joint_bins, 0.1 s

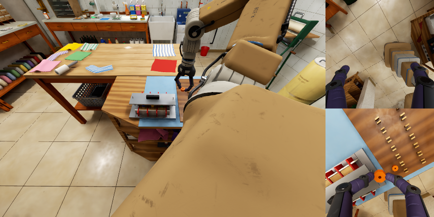R joints 12 122 -36 119 -56 17 -64, 200 -556 156, 0 0 -100, -100 9 0, 21, tips 0 -19 145, 0 19 146. L joints -18 146 36 110 -69 49 -122, 330 335 340, 0 0 -100, 0 -100 0, 126, tips 0 75 146, 0 -74 147. Torso joints 581. Base. Head -60 50. Camera 54 -68 566, 32 -55 -77, -87 -50 0

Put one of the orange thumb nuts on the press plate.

125 128 132 130 130 127 105 13 128 128 128 128 128 128 128 128 128 128 128 128 128 255 128 128 128 128 128 128 128 128 128 128 128 128
